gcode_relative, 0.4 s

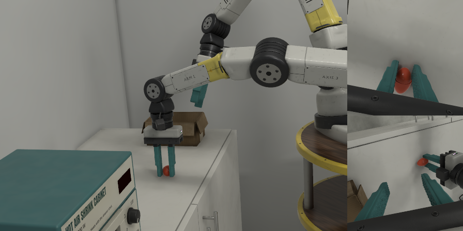R 389 -477 190, 48 19 -86, 58 67 47, 63. L 572 -383 19, 4 4 -100, 72 -70 0, 27. Camera 1251 995 642, -45 -85 -28, -87 48 -8

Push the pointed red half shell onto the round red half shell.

T2 G91 G1 X-0.4 Y-0.2 Z3.9 A0.0 B0.0 C0.0 S63.8
